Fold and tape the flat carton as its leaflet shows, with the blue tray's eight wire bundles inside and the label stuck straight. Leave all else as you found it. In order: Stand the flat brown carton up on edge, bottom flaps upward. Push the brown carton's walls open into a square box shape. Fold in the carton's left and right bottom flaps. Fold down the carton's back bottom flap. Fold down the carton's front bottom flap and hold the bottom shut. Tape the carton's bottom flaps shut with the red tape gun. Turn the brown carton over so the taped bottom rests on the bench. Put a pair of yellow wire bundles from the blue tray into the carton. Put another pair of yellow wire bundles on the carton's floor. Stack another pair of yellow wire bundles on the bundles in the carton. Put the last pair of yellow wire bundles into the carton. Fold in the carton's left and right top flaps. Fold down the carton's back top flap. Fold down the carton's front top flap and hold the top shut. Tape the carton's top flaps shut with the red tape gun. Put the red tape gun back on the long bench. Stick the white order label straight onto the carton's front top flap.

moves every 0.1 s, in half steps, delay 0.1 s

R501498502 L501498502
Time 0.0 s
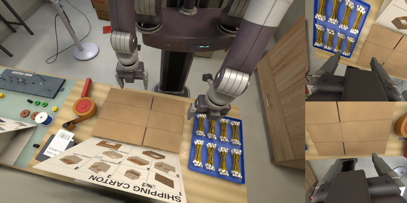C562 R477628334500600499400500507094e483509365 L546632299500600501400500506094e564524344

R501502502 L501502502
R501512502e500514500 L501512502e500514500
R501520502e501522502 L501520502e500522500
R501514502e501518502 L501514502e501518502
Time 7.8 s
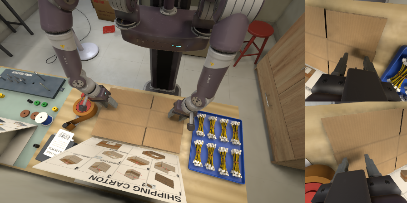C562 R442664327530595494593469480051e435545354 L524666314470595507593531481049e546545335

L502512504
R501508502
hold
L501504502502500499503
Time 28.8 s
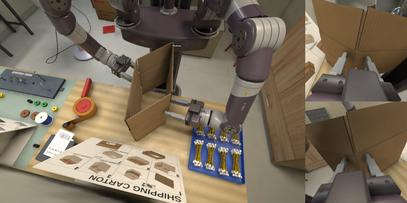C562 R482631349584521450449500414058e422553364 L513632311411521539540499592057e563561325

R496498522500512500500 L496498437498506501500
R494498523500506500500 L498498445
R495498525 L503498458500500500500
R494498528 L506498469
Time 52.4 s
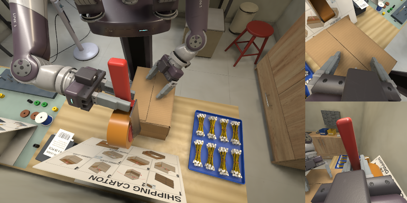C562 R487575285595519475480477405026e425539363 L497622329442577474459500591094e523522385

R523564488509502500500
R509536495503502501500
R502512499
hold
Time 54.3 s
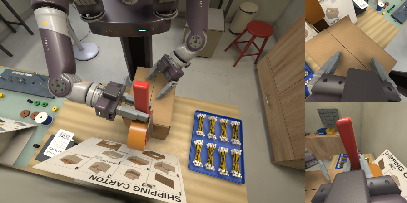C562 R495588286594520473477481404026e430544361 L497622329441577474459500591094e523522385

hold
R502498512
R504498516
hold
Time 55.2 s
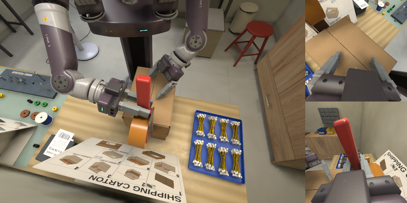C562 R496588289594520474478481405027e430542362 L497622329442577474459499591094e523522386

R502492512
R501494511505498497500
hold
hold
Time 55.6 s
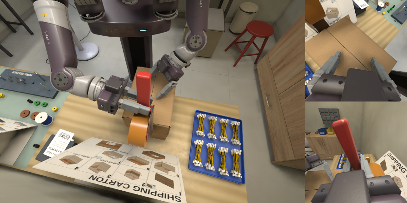C562 R496587290595520474478480405028e430541363 L497622329442577474459500591094e523522386

R501498506508500498500
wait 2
R501482511504498498500
R504466516502498499500
R505460522497500499500
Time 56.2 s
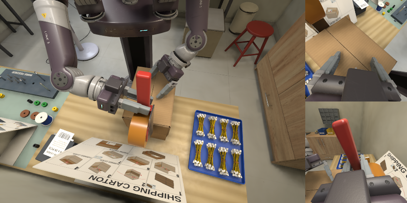C562 R496586290594519474478480405028e430540364 L497622329442577474459499591094e523522386

R505460527494500501500
R503458523491498500500
R502458521488498499500
R505468536477498503500
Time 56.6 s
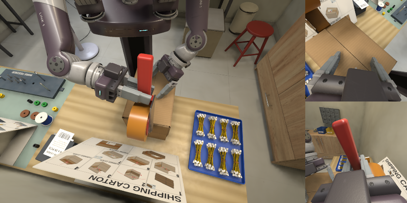C562 R497577294594519472478471407028e431532369 L498622329442577474458500591094e523522385

R509484556463498506500
R514502574458498506500
R517518584458498506500
R515534585463498506500
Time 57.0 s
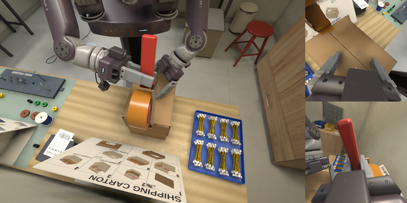C562 R499574305593515467479448417026e432524376 L498622329441577474458499591094e523522385

R513540575473498505500
R508530545490498503500
R502516517
R500510504508498498500
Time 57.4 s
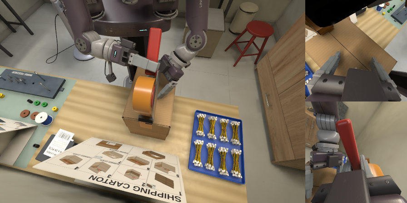C562 R501581319593511464482428433027e434522381 L498622329442577474458500591094e523522385

hold
hold
R499508512508498498500 L505482513500508500492
R498510522506498499500 L515460524498516501472
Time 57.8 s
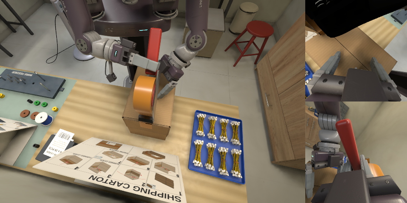C562 R501581320593511464483428433026e434522381 L498622329442577474458500591094e523522385

R501508527506500499500 L538462525496526502500
R503506528 L559482525499536503485
R504504525 L566506522502536504500
R503504523e504492500 L559524518501532502500e527524483
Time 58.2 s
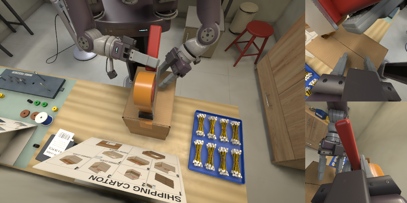C562 R501582325593510464483427434027e435520383 L505616334436575484476500597050e528521387

R503504528 L533530512498520501500e527534479
R505504536 L509528504e515526481
R506504545508498498500 L499520503e504516486
R504504554508496498500 L499508503e501508493
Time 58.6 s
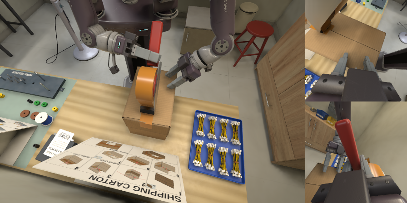C562 R503582330593511464483427434027e436518385 L513622336433574494491500600050e535527383

R509506568506496499500 Le501506497
R511506580504494500500
R513506588 L499508503
R514504590505494497500
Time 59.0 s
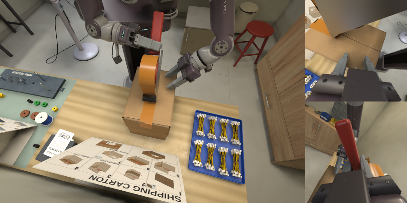C562 R504582344593511466484426434027e437515391 L513622336433574494491500600050e535528383

R514504590504492498500
R513506593
R513506593502494499500e514496543
R511506589502494499500e508502550 Le502500495
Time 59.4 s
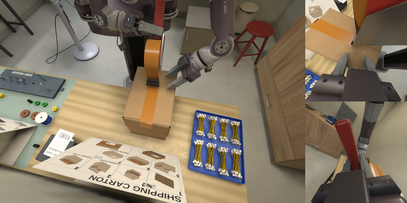C562 R507583364594510468486425435027e441512399 L513622336433574494491500600050e535528383

R510504578e500504552 Le502494492
R509502563506496499500e501500540 Le502496495
R506502545e504498525
R505500531e504496516
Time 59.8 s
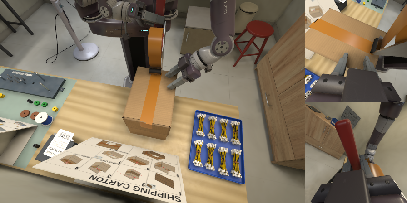C562 R509584381595510470488424436027e441512410 L513622336433574494491500600050e535527382

R506492528e500490521
R505486531e493486526
R504492525e500492518
R503502514e509504504
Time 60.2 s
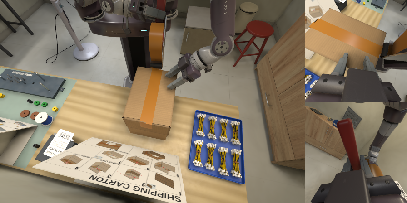C562 R510583387595511471488426433026e441510415 L513622336433574494491500600050e535527382

R500518504e514520493 Le499502498
R499526494496500500500e512528484 Le499500498
R496522484485500501500
R494512480476500501500
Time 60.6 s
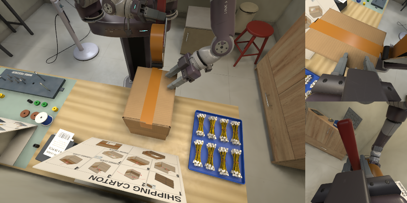C562 R510586389595510471488426434026e444514414 L513622336433574494491500600050e535527382

R496512484480502501500
R497518490488502502472
R498520496
R498522496
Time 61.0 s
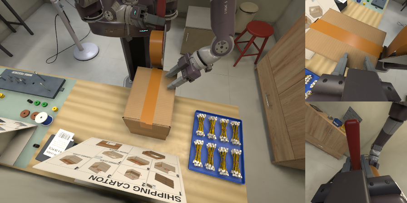C562 R510590386595508471488421440029e447518409 L513622336433574494491500600050e535527382

R497522495494500501500
R497518490498500501500
R495502482504502500500
R495488473511502499500
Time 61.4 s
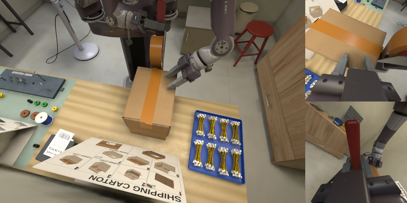C562 R510595385595509471489422439029e450523405 L513622336433574494491500600050e535527382

R496480471513500500500
R496480471509500500500
R497486481502500499500
R497494490
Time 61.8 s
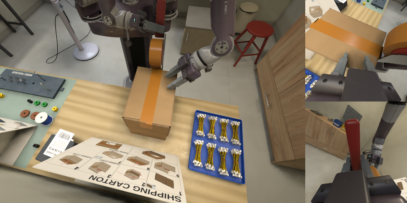C562 R509593380595512472488432428029e445519404 L513622336433574494491500600050e535527382

hold
hold
R501472511503500501500
R504444520513500500500
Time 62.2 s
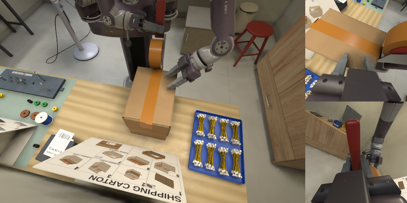C562 R509592380595512472487433427029e445519404 L513622336433574494491500600050e535527382

R501420506517500498500
R492408477514500497500 L499504503
R470426443504500500500 L509488500
R445456427494500501500 L521470498
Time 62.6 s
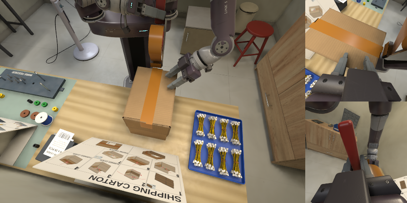C562 R508575378595514474486443419026e434508416 L514622337433574494491500600050e535527382

R423482437488502499500 L527458495
R407496457486502499500 L521460498
R394502484486502499500 L512474501
R390504502487502500500 L502490504
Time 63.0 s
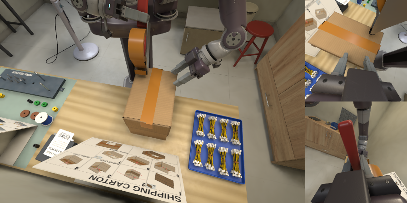C562 R490572365595513472487437424026e425506415 L519615335434574494491500600050e536524385

R392512505486500503500
R397526498482496505500
R406546489482494509500
R415562480482492512500
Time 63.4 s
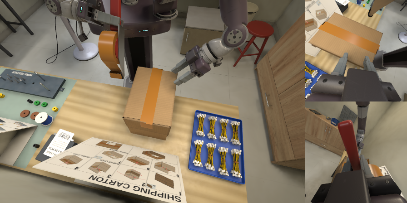C562 R466577365595514471490428431026e416507412 L519614336434574494491500600050e537523385

R416570479481490515500
R416572479480490517500
R417572481480492517500
R417572481479492516500 L499498503498502501497
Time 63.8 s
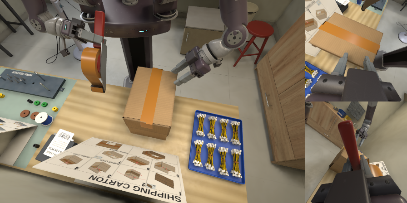C562 R448593359594523476504420441026e404515398 L519614335434574494491500600050e537523385

R416572479479492516500 L494498506489510501500
R418574478480492517500 L490498510479516502500
R418572478480492517500 L489498513473520505500
R416572479478492518500 L489498513472522506495
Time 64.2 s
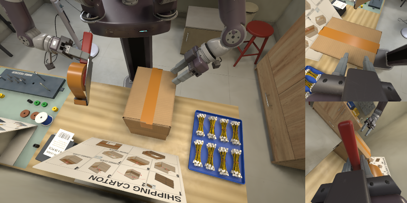C562 R429609354592532478518414453026e391527390 L517614337432573492499511599047e536523386

R418572478478492518500 L489498513472522506500
R420574477478492518500 L487498514473520505500
R421578479479492520500 L489498513473520505500
R427584482478490523500 L489498513472522506495
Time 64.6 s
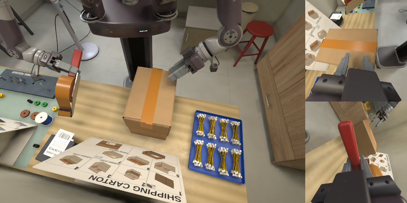C562 R410625349589541479533412467026e379539385 L514614339427568488514532594042e537523387

R453598493475486534500 L487498514472522506500
R477612503472484546500 L490498515471522504500
R491616509474482554500 L490498515471520504500
R496610509475482559500 L490498515473520505495
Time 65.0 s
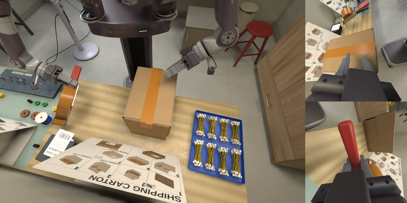C562 R399648347576562479560421485026e374550382 L511614341423562486527553581037e538523388

R506584506483486566500 L490498515473522505500
R514556504492490570500 L490498515472522506500
R516534505497494567500 L491496514472520506500
R514522506498496560500 L491496516473522505495
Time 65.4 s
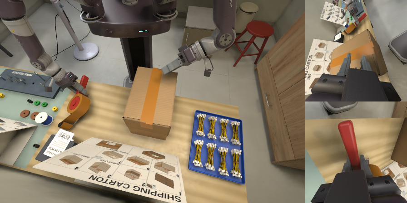C562 R400665347539590479591459496026e385549379 L509614344418556486536569562032e538524387

R510516506499496550500 L488498516473522505500
R507514505499496541500 L487498514471520504500
R506508506499496523500 L487498514471520504500
L488498516472522506495
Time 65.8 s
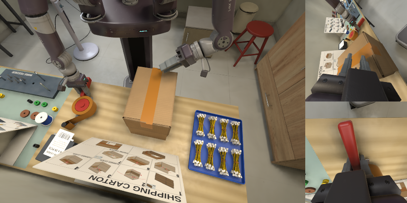C562 R402669348505598479600494497026e403547380 L506613347414550488542582539027e539525387

L486496516473522505500
L486498516473522505500
L488498516473520505500
L490498512475518504500
